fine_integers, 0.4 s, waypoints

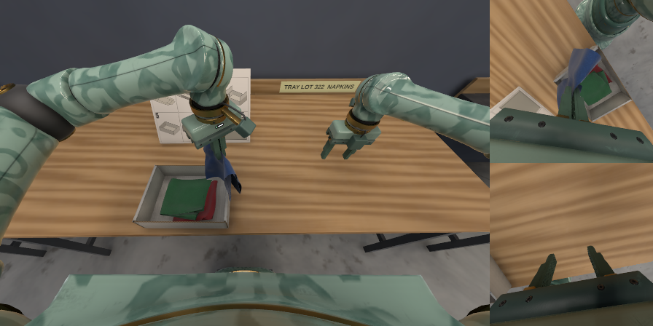R 459 -285 166, 1 1 -100, -1 -100 -1, 60. L 397 63 250, 0 0 -100, -61 79 0, 2. Base. Head 0 54. Camera 137 0 569, 58 0 -81, 0 -100 0
45921,-28548,16563,-31308,133,-127,6004,39687,6324,25011,10141,-29734,14,248,0,0,0,13,9478

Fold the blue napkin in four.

45915,-28524,16550,-31314,132,-122,6004,38769,11506,24722,5993,-30775,-647,367,-5,-21,-2,10,9478
